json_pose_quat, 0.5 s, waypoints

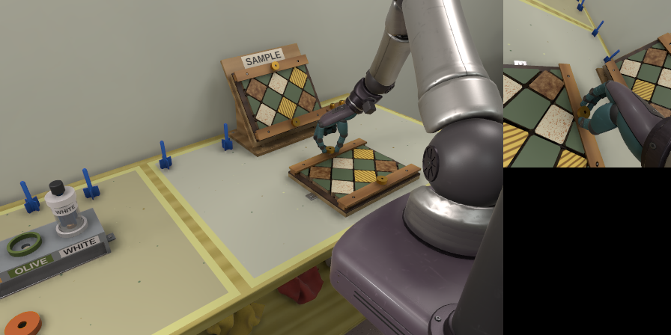R 560 -249 55, 0 0 -100, 71 70 1, 19, tips 14 28 125, 25 63 126, 6 63 125, -10 43 56, -22 42 51. Base. Camera -134 464 610, 72 -45 -53, -55 -83 -4
{"arm": {"position": [0.560, -0.249, 0.055], "rotation": [0.001, 0.387, 0.922, 0.003], "gripper": 0.019, "thumb": [0.014, 0.028, 0.125], "index": [0.025, 0.063, 0.126], "middle": [0.006, 0.063, 0.125], "ring": [-0.010, 0.043, 0.056], "little": [-0.022, 0.042, 0.051]}, "base": [0.000, 0.000, 0.000]}

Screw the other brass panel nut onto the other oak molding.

{"arm": {"position": [0.560, -0.248, 0.054], "rotation": [0.001, 0.555, 0.832, 0.002], "gripper": 0.005, "thumb": [0.018, 0.045, 0.120], "index": [0.022, 0.052, 0.122], "middle": [0.006, 0.057, 0.123], "ring": [-0.010, 0.043, 0.055], "little": [-0.021, 0.042, 0.051]}}
